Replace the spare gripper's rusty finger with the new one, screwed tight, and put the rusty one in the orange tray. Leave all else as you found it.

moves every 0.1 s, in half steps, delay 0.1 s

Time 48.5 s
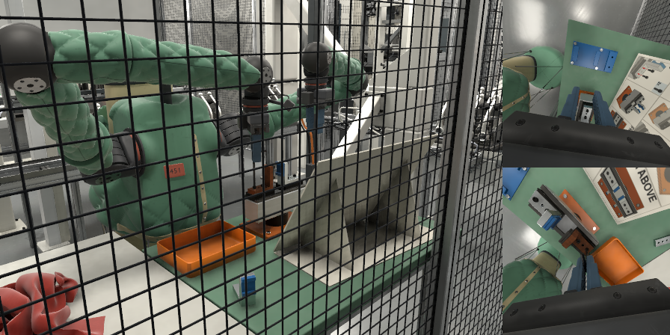C515 R500569517500600501505501400004e397499445 L545561567500600500564500423026e598532677

R495496494498616499500e484442543
R495498496497620500500e489440547
R492496497500616500500e488440551
R491496495500618500500e487440556
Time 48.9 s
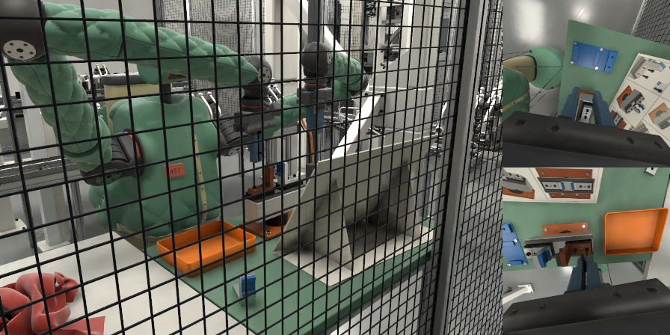C515 R499569515500600500426500433004e392486455 L545561567500600500564500423026e598532677

R490496497500618500500e490438563
R490498500500616500500e495438569
R490496503500616500500
R490496503500606500500e502458552
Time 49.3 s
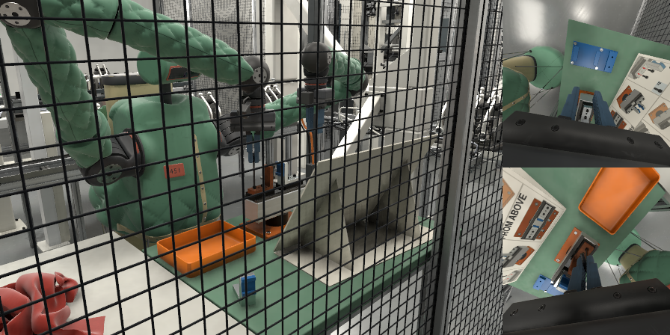C515 R498569515500600501401500515004e388472469 L545561567500600500564500423026e598532677

R493498502499582502500e508484522
R494500501500558500500
R497498500500540500500
R496498502500526500500
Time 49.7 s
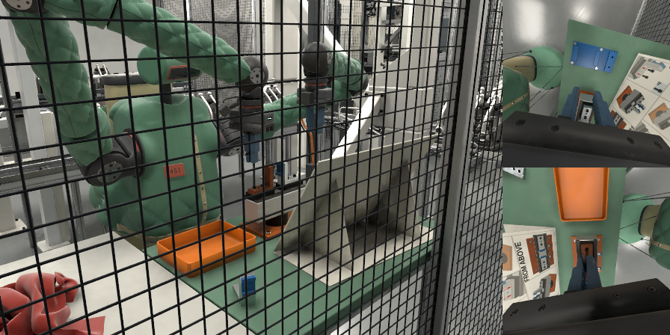C515 R497569515500600500425500566004e386465478 L545561566500600500564500423026e599532676

R496506502
R497508500
R497504500
hold
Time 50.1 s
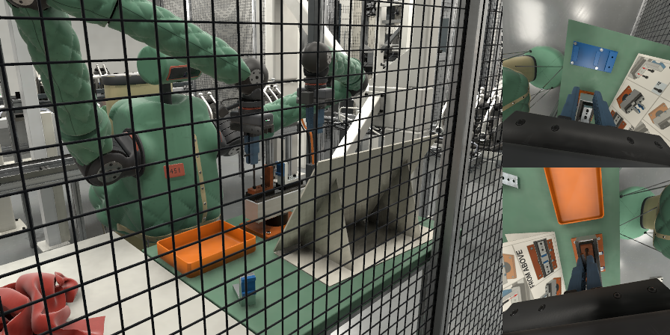C515 R497570515500600500430500572004e387463481 L545561567500600500564500423026e598532677

hold
R498500499500450500500
R501498498500400500500
R502498494503382500500
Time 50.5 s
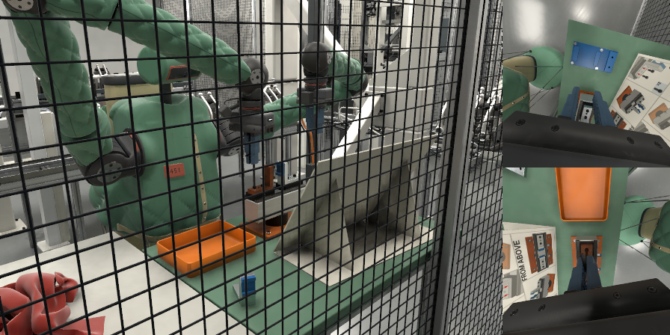C515 R497570515500600499415500552004e387465477 L545561567500600500564500423026e598532677

R502498497503380500500e520576415
R503498500501384498500
R502498504498380499500
R501498506498380499500e531568440
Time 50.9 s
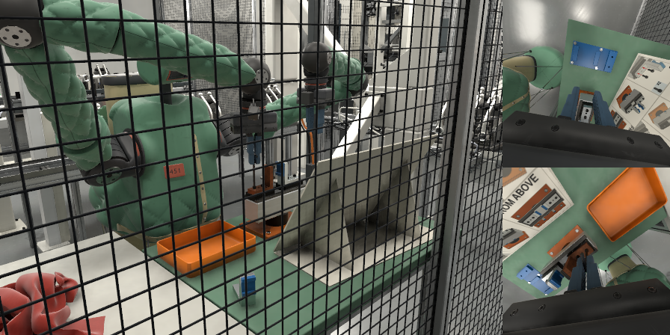C515 R498570515500600500406500466004e389481460 L545561567500600500564500423026e598532677

R501498506500382500500
R501500506502380501500e532568449
R499500507502382501500
R497500508502384501500e532566459
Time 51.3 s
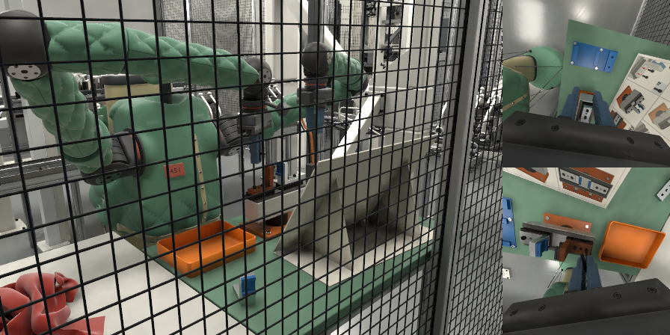C515 R500570516500600500467500405004e394494448 L545561567500600500564500423026e598532677

R497500508502382501500e529566462
R494498508500382500500e530564465
R492498507500382500500e528566466
R494498505502384501500e526562470
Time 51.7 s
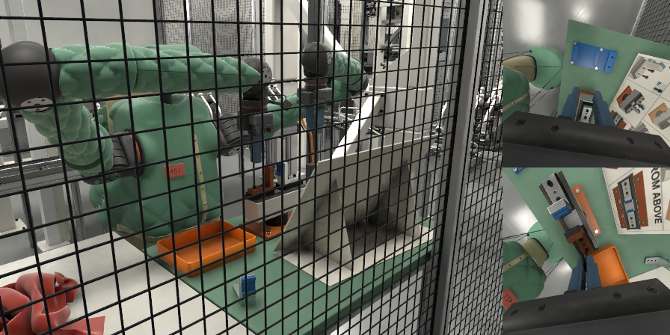C515 R499570517500600500553499415004e400507441 L545561567500600500564500423026e598532677

R492500504502382501500e526564472
R489500504500380500500e526566472
R490500503500384500500e525566474
R490500500502384501500e523564477
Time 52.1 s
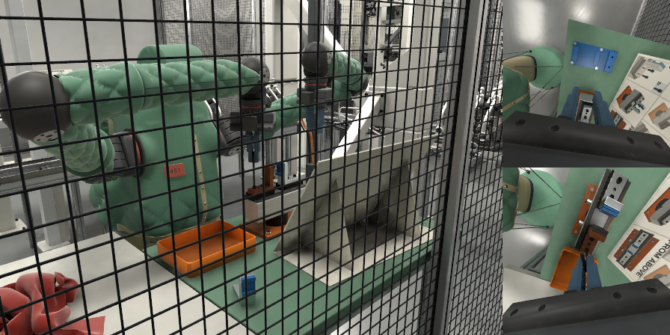C515 R498570518501600499599499489004e404519435 L545561567500600500564500423026e598532677

R490500500502388501500e520562480
R491498498502390501500e522562482
R491498498502388501500e523564483
R492498497502388501500e522562484
